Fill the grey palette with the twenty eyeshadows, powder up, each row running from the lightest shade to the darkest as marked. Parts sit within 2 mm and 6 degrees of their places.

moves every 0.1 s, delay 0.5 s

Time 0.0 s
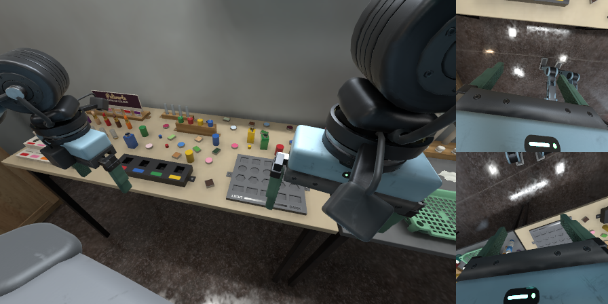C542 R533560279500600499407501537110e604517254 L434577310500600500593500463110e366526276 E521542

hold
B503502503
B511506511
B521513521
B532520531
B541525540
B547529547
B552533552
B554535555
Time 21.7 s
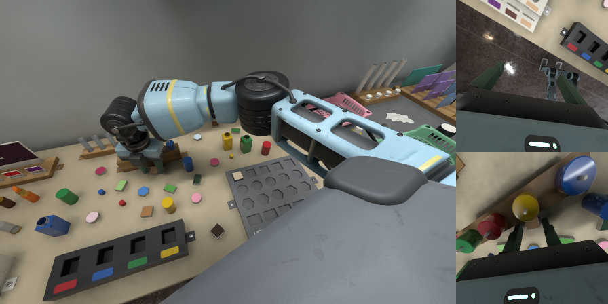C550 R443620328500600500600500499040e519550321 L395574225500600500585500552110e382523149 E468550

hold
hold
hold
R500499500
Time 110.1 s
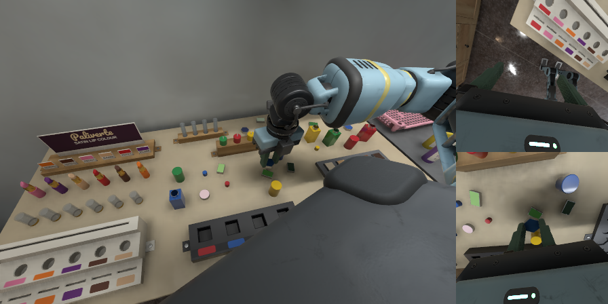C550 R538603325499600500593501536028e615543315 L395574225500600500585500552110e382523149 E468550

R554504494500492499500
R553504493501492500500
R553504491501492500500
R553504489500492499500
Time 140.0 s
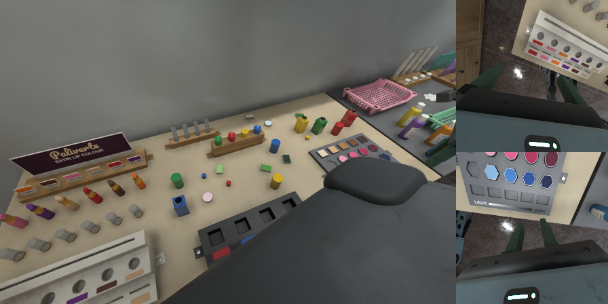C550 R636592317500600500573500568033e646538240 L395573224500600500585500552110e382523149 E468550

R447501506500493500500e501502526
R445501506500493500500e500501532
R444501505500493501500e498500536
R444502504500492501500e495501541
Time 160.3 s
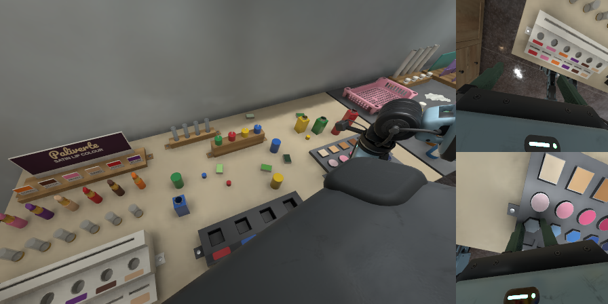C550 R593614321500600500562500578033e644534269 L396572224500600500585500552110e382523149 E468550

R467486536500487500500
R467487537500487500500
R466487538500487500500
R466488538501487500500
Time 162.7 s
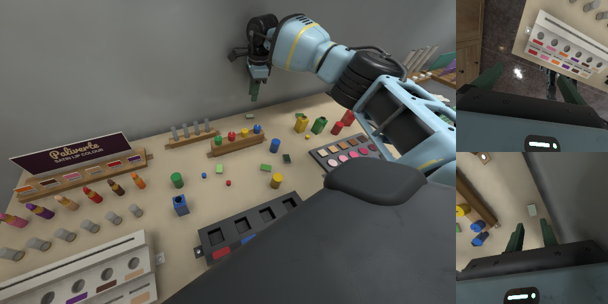C550 R527595396499600501488499599033e573545334 L396572224500600500585500552110e382523149 E468550

R500541504
R500545504
R500542503496501498500
R500535502
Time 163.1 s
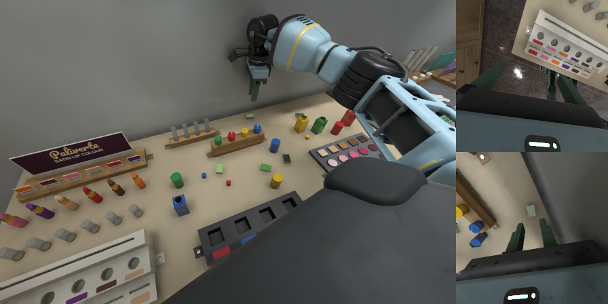C550 R527597397499600502488497599030e573547334 L395572225500600500585500552110e382523150 E468550

R500524502
R501517502
hold
hold
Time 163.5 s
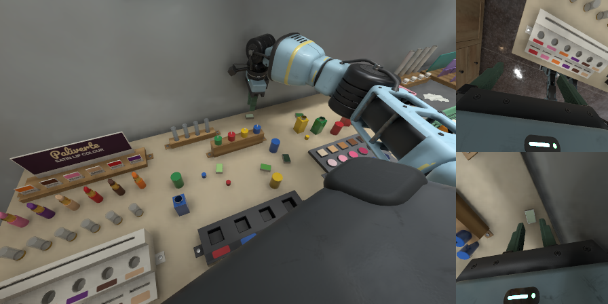C550 R527611398498600504487496599030e573553334 L395572225500600500585500552110e382523150 E468550

hold
R501503497494501497525
R501499493e495494502
R501497492
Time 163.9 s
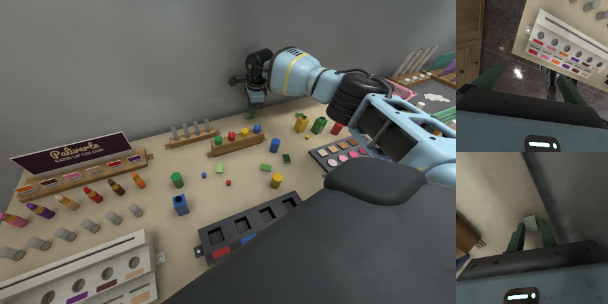C550 R527617397497600505488495599030e573555333 L395572225500600500585500552110e382523150 E468550

R502497494
R502502496
R501506499
R500507500
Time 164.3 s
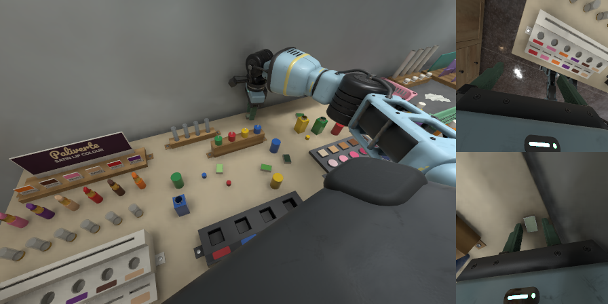C550 R528617395498600502488497599054e574554332 L396572224500600500585500552110e382523148 E468550

R500504500
R500502499
hold
R500500500
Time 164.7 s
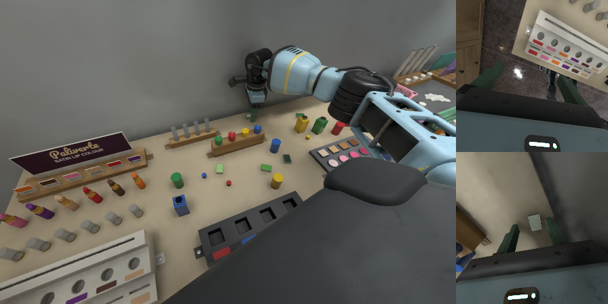C550 R528618394500600500488500599055e573554332 L396572224500600500585500552110e382523149 E468550

hold
hold
R500498500
R500497500
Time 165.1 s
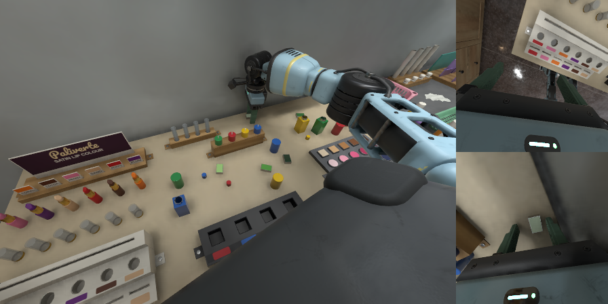C550 R528619394500600500488500599055e573555332 L396572224500600500585500552110e382523149 E468550

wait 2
R500500500
hold
R500500500500500500464
hold
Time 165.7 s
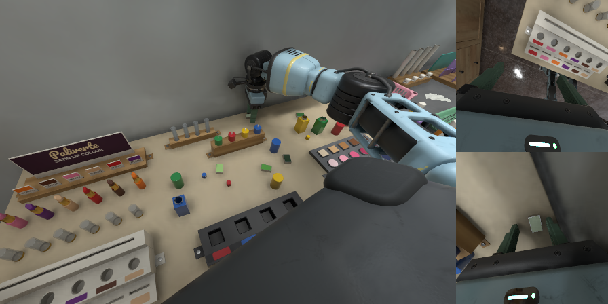C550 R528618394500600500488500599055e573554332 L396572224500600500585500552110e382523149 E468550

hold
hold
hold
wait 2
R500499500
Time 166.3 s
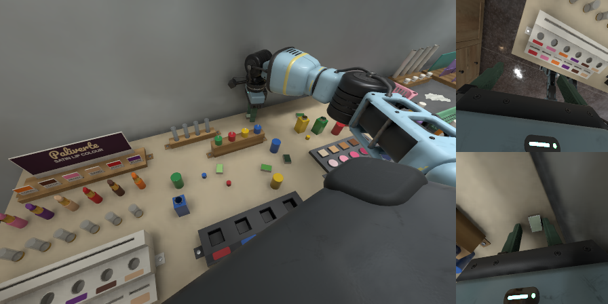C550 R528618394500600500488500599028e573554332 L396572224500600500585500552110e382523149 E468550

R500496500
R500487500
R500476500
R501463499
R503456497
R507459492
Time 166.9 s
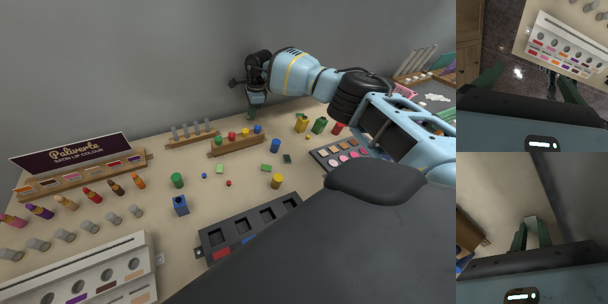C550 R528617394500600500488500599021e573554332 L396572224500600500585500552110e382523149 E468550

R513468485
R522483475500499499500
R529496466500498500500
R534505461499497500500
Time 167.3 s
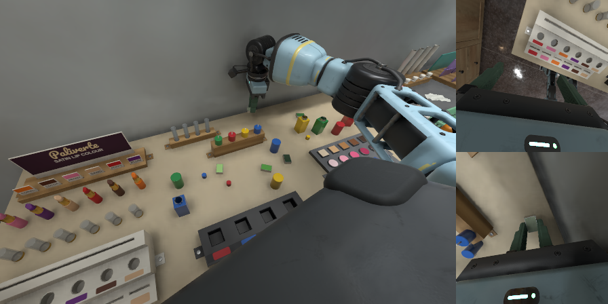C550 R528603393499600500488500599021e576548332 L396572224500600500585500552110e382523149 E468550

R535507459499497500500
R535508459499496500500
R535508459499496500500
R535508458499496500500
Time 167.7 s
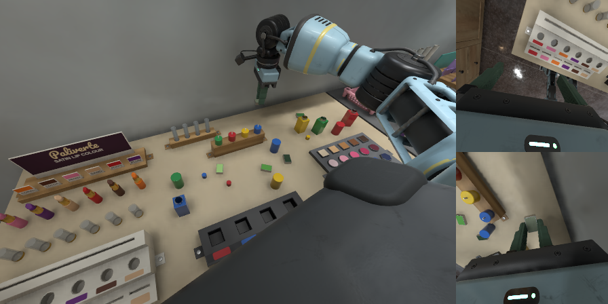C550 R537594383500600501487499599021e591545329 L396572224500600500585500552110e382523149 E468550

R535509458500496500500
R535509459500495500500
R535508459499495500500
R535507459499496500500
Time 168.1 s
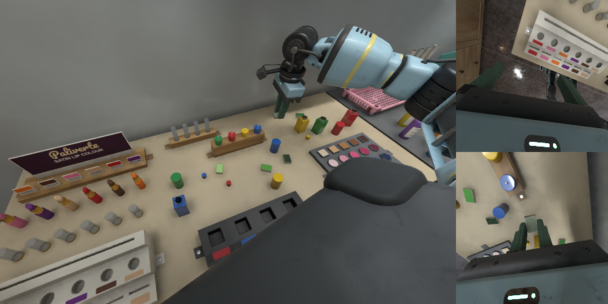C550 R552597366500600500482500598021e612545318 L396572224500600500585500552110e382523149 E468550

R535508459499496500500e531489456
R535508459500496500500
R535507459500496500500
R535507459499496499500
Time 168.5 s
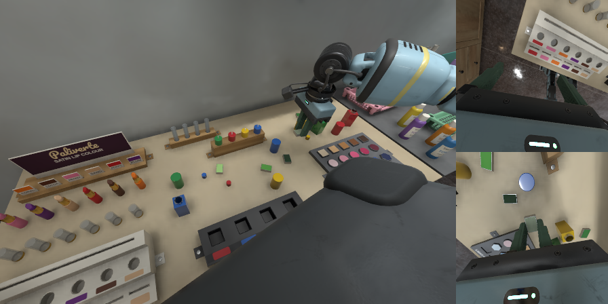C550 R566600348500600501475499597021e629542302 L396572224500600500585500552110e382523149 E468550

R534508461499496500500e515487448
R531508464500496500500e511490449
R527507469500497500500e507490454
R519508478
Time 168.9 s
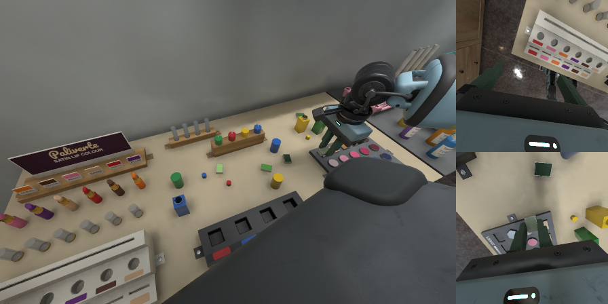C550 R582603330500600501469499595021e641536281 L396572224500600500585500552110e382523149 E468550

R510508488500499500500
R504507495
R502505499
hold
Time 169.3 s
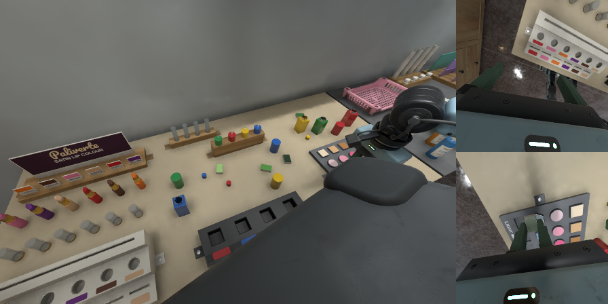C550 R595606314500600500464500593021e645531259 L396572224500600500585500552110e382523149 E468550

R500501500
hold
hold
hold
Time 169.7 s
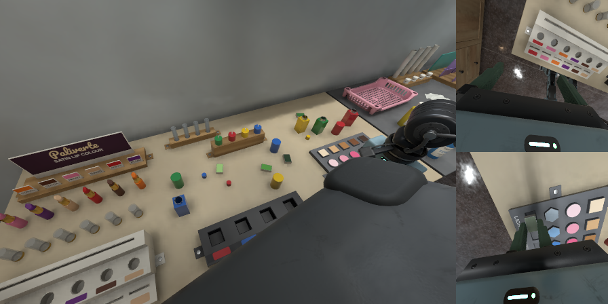C550 R598609310500600500463499593021e646529255 L396572224500600500585500552110e382523149 E468550

R500505501
R499510501
R500512500
R500511500
R500508500
R500505500
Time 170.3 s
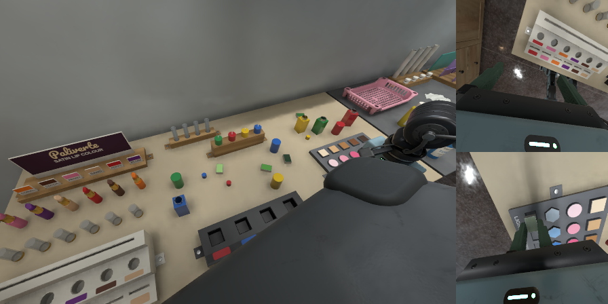C550 R598610310500600500463499593021e646529255 L396572224500600500585500552110e382523149 E468550

R500504500
hold
hold
hold
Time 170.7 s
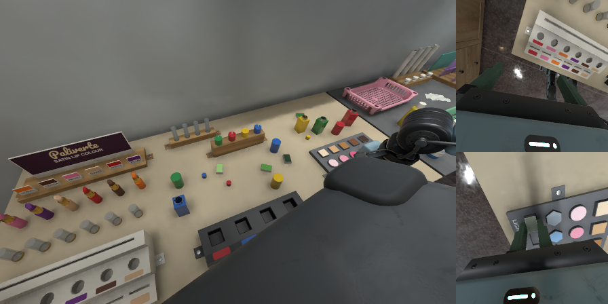C550 R598614311500600500463500593021e645530258 L396572224500600500585500552110e382522149 E468550

R499500500500499500505
hold
hold
hold
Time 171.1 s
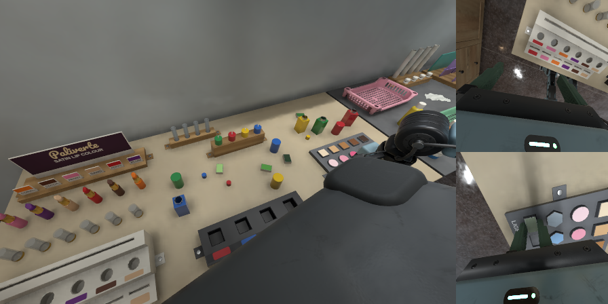C550 R598615311500600500463500593021e645530258 L396572224500600500585500552110e382523149 E468550

hold
R500499500
R500497500
R497490501500499500500e500502499
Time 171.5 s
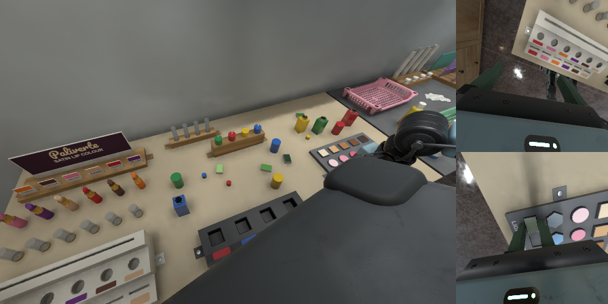C550 R597615311500600500462500593026e645530258 L396572224500600500585500552110e382523149 E468550

R492483503500498500500e500504501
R481480508500494500500e499505514
R470481512500489500500e496508529
R460485516499486500500e493511544
R454489517499484500500e487514554
R451491518500483500500e481515558
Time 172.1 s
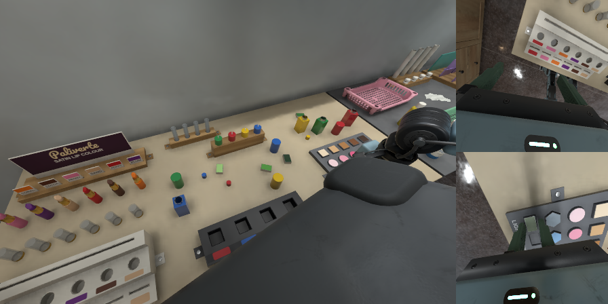C550 R596611311500600500461500592026e645531258 L396572224500600500585500552110e382523149 E468550

R450491517501483500500
R449490516501483500500
R450491514500483500500
R449492512500483500500
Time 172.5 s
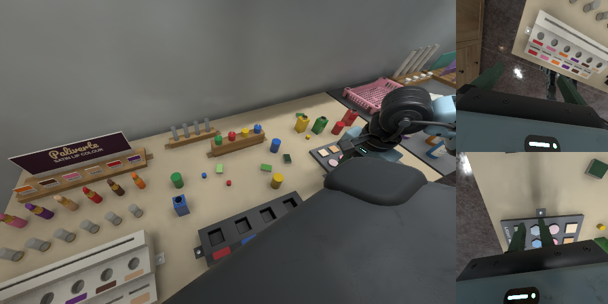C550 R580605318500600500444500583026e642535275 L396572224500600500585500552110e382522149 E468550

R448494510500483500500
R448497508500483500500
R447501506500483500500
R447505504501483500500e453509533
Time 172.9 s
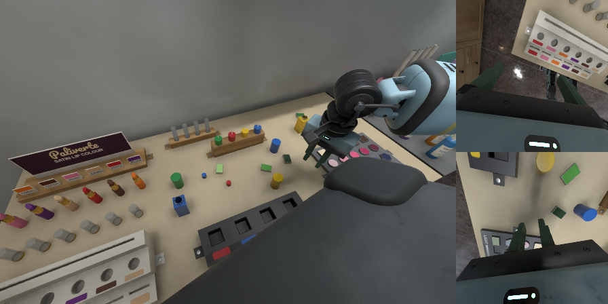C550 R558601325500600500425500566026e631541299 L396572224500600500585500552110e382522149 E468550

R447507503501483500500e450506529
R447508501500483500500
R448508500500484501500
R450510499500484501500
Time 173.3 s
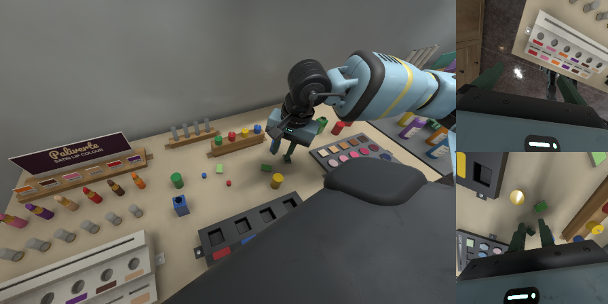C550 R536600329500600499410501545026e612547318 L396572224500600500585500552110e382522149 E468550

R454511498500485500500
R465511498500489500500
R478510499501493501500
R489507500
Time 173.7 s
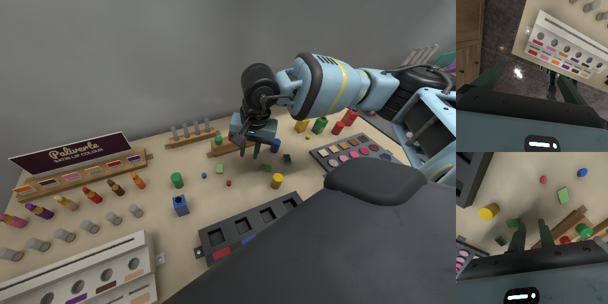C550 R513603330500600500402500521026e590550329 L396572224500600500585500552110e382522149 E468550

R496504500
R500501500500500500500
hold
hold
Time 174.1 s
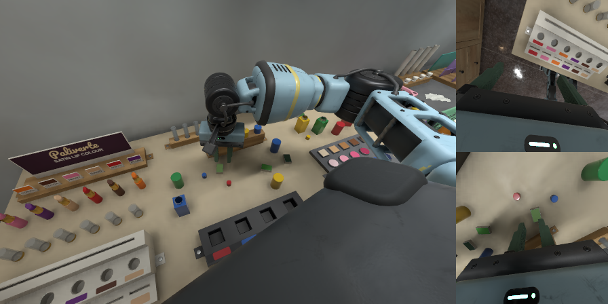C550 R498607329500600500400500504026e575553332 L396572224500600500585500552110e383522149 E468550

R500500500
R500501500500500500507
R500504500500499500500
R500508500
R500512500
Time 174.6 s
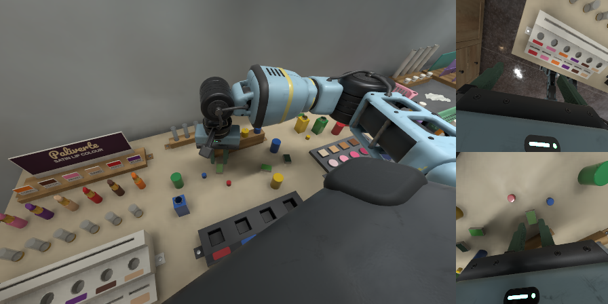C550 R496608329500600500400500503026e573554332 L396572224500600500585500552110e382523149 E468550

R500514500
R500514500500499500500
R500513500
R500510500
R500506500
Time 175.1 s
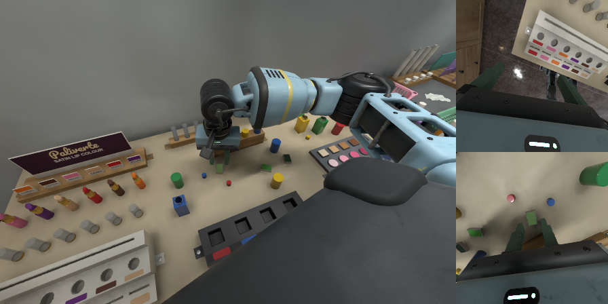C550 R496611329500600500400500502033e573555332 L396572224500600500585500552110e382523149 E468550

R500503500
hold
hold
hold
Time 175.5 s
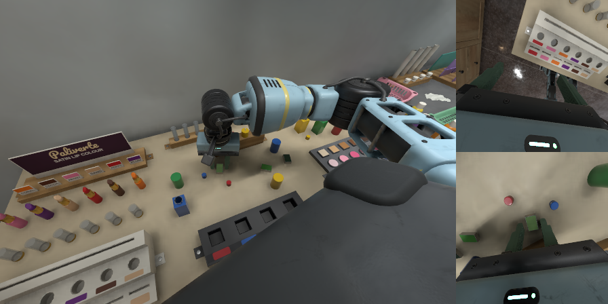C550 R497617329500600500400500501033e573558331 L396572224500600500585500552110e382523149 E468550

R500500500500500500485
hold
hold
hold
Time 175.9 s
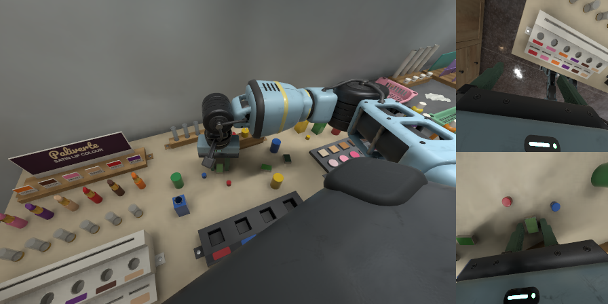C550 R497618329500600500400500501033e573558331 L396572224500600500585500552110e382523149 E468550

R500499500
R500498500
R502493500500501500500
R505485499500502500500
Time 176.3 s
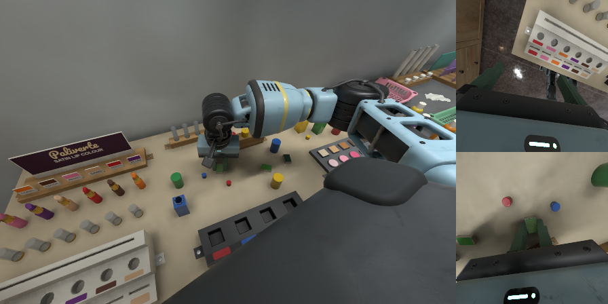C550 R497618329500600500400500501021e573558331 L396572224500600500585500552110e382523149 E468550

R514478499500504500500e514487500
R526474499500508500500e527484498
R538475498500512500500e538485494
R546477497500514500500e547488489
R550478497499515500500e548486485
